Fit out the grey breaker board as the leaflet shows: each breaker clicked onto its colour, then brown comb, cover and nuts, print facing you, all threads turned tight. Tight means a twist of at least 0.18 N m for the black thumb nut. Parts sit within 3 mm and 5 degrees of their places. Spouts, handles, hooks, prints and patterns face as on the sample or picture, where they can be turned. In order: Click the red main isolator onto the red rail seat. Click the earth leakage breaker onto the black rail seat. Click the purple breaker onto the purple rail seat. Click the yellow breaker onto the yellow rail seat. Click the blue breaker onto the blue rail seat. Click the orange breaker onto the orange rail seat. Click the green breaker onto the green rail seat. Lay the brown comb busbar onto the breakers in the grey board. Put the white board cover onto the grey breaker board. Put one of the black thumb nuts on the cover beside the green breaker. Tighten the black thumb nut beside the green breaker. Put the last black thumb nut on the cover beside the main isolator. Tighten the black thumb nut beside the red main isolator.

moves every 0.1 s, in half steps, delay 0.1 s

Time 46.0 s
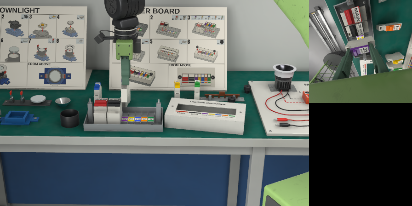C525 R480655608499600500500500600044e529503552

R500552500500500500500
R500534500
R500520500
hold
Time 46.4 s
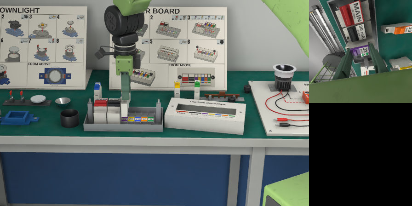C525 R480666608500600500500500600044e525511555

R500500500
hold
hold
R499508501
R497518503
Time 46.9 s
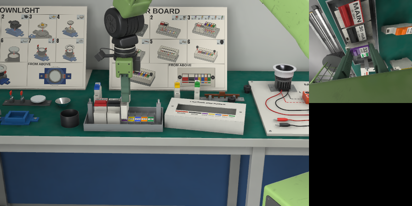C525 R480667608500600500500500600044e525511555

R497522503
R500522500
R501520499
R500520500
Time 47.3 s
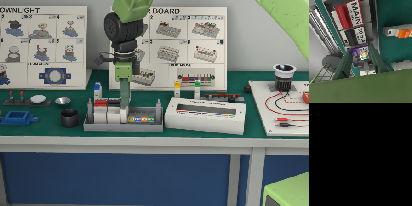C525 R479671608500600500500500600044e524514557

R500522500
R500526500
R500534500
R500544500
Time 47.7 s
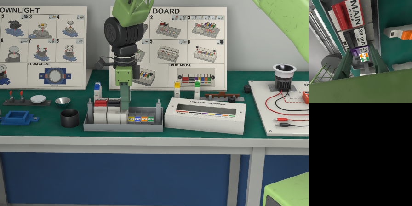C525 R479674608500600500500500600044e523516558

R500546500
R500544500
R500528500
R500510500
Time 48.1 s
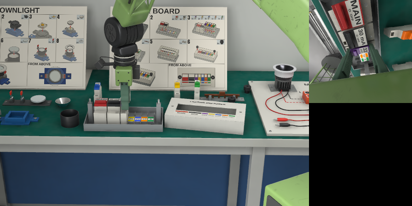C525 R479674608500600500500500600044e523517558

R500506500
hold
hold
R500504500500500500511
hold
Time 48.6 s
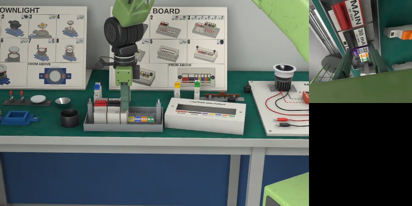C525 R479674608500600500500500600044e523516558

R500502500
R500494500
R500482500
R501470501
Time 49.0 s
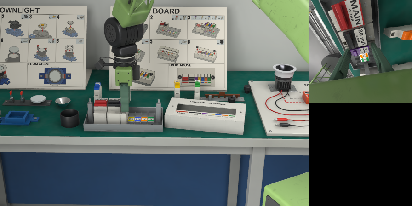C525 R479674608500600500500500600055e523516558

R506456506
R513448512
R533452532
R556460554
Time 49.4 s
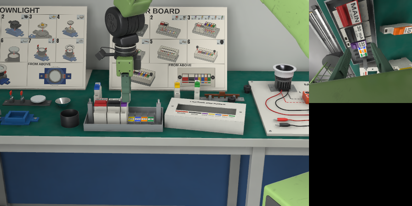C525 R481665609500600500500500600055e526510556

R574474571
R579484576500498500500
R582494579
R584500580
